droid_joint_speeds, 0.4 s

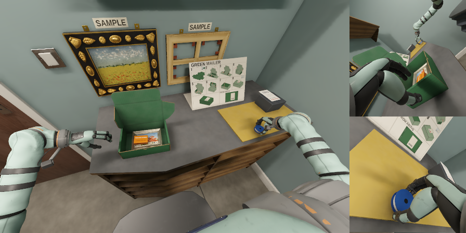R joints -16 53 28 95 70 -70 30, 334 -627 32, 0 0 -100, 89 -45 0, 46, tips 13 8 104, 18 67 105, 4 67 105. L joints 24 35 -3 100 125 -99 -28, 436 175 114, 5 -44 -90, -9 89 -44, 44, tips 13 -11 105, 18 -67 105, 4 -68 105. Torso joints 298. Base. Head -18 44. Camera 107 -27 566, 64 -22 -74, -31 -95 2

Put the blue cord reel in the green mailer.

[-0.08, 0.17, 0.13, 0.13, 0.20, -0.18, 0.16, 0.61, 0.000, 0.000, 0.000, 0.000, 0.000, 0.000, 0.000, 0.000, 0.000, 0.00, 0.00, 0.00, 0.00, 0.00, 0.00, 0.00, 0.45, 0.000, 0.000, 0.000, 0.000, 0.000, 0.000, 0.000, 0.000, 0.000, 0.000, 0.000, 0.000, 0.000, 0.00, 0.00]
